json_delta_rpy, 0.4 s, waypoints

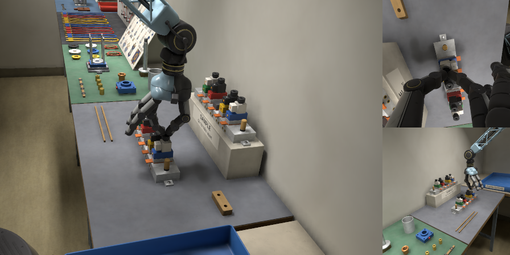R 570 -440 137, -3 2 -100, -80 60 4, 0, tips 0 -10 175, 30 107 170, 0 13 178, -30 107 170. Camera -73 -1199 681, 62 63 -47, 74 -66 9

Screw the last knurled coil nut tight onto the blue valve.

{"arm": {"position": {"x": 0.9, "y": -2.3, "z": -9.2}, "rotation": {"roll": -0.5, "pitch": 0.0, "yaw": -46.9}, "thumb": {"thumb_x": 0.0, "thumb_y": 20.2, "thumb_z": -11.3}, "index": {"index_x": 0.0, "index_y": -8.0, "index_z": 5.0}, "middle": {"middle_x": 0.0, "middle_y": -37.4, "middle_z": -21.7}, "ring": {"ring_x": 0.0, "ring_y": -8.0, "ring_z": 5.0}}}
